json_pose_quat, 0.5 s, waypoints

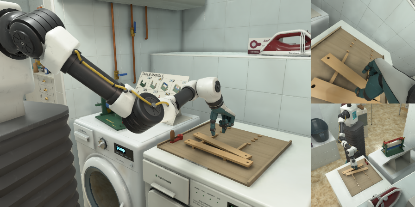R 504 -570 941, -6 4 -100, 85 -53 -7, 31, tips 15 15 124, 15 78 125, 7 43 74, -10 40 66, -22 39 60. Base. Camera -420 -670 1306, 89 37 -26, 38 -93 -2
{"arm": {"position": [0.504, -0.570, 0.941], "rotation": [0.034, -0.874, -0.484, 0.016], "gripper": 0.031, "thumb": [0.015, 0.015, 0.124], "index": [0.015, 0.078, 0.125], "middle": [0.007, 0.043, 0.074], "ring": [-0.010, 0.040, 0.066], "little": [-0.022, 0.039, 0.060]}, "base": [0.000, 0.000, 0.000]}

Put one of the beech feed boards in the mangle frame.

{"arm": {"position": [0.520, -0.576, 0.942], "rotation": [0.045, -0.886, -0.460, 0.023], "index": [0.015, 0.079, 0.125], "middle": [0.006, 0.043, 0.073], "little": [-0.021, 0.039, 0.060]}}
